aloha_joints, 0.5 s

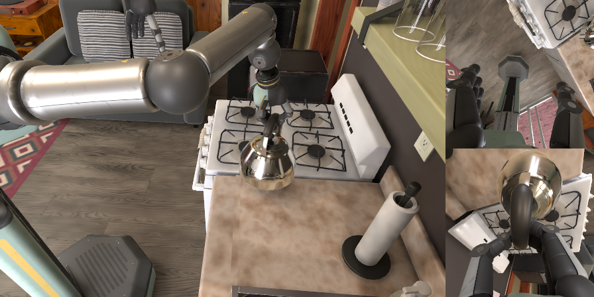R joints 110 57 -108 80 -78 0 -6, 637 -469 1112, 27 -7 -96, -45 87 -19, 0, tips 0 -12 142, 23 -2 142, 0 4 146, -23 19 146. L joints 146 -6 -121 87 -55 57 -85, 481 -78 1278, 0 0 -100, 0 -100 0, 126, tips 0 76 145, 23 -74 147, 0 -74 147, -23 -74 147. Torso joints 828. Camera 51 -863 1640, 50 53 -68, 73 -68 0
[2.541, -0.097, -2.110, 1.514, -0.958, 0.995, -1.482, 1.00, 0.000, 0.076, 0.145, 0.023, -0.074, 0.147, 0.000, -0.074, 0.147, -0.023, -0.074, 0.147, 1.912, 1.001, -1.877, 1.392, -1.357, 0.008, -0.108, 0.00, 0.000, -0.012, 0.142, 0.023, -0.002, 0.142, 0.000, 0.004, 0.146, -0.023, 0.019, 0.146, 0.828]

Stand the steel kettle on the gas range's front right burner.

[2.542, -0.097, -2.106, 1.518, -0.959, 0.992, -1.477, 1.00, 0.000, 0.076, 0.145, 0.023, -0.074, 0.147, 0.000, -0.074, 0.147, -0.023, -0.074, 0.147, 1.943, 0.673, -2.022, 1.284, -1.299, 0.089, 0.299, 0.00, 0.000, 0.006, 0.134, 0.023, -0.011, 0.138, 0.000, -0.010, 0.139, -0.023, 0.002, 0.140, 0.828]
